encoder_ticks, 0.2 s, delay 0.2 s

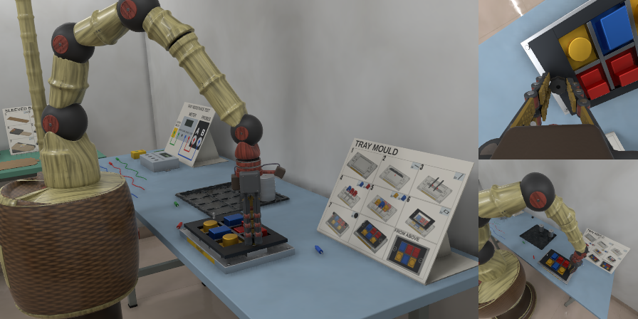R joints 42 17 44 84 -1 35 159, 444 -371 875, -1 0 -100, 35 94 0, 31. Torso joints 252. Base. Camera -35 -1548 1376, 35 91 -23, 92 -37 -7
2524,2242,2549,3001,2042,2449,3860,31,252,0,0,2048

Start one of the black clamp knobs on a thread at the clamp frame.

2524,2242,2549,3001,2042,2450,3859,44,252,0,0,2048
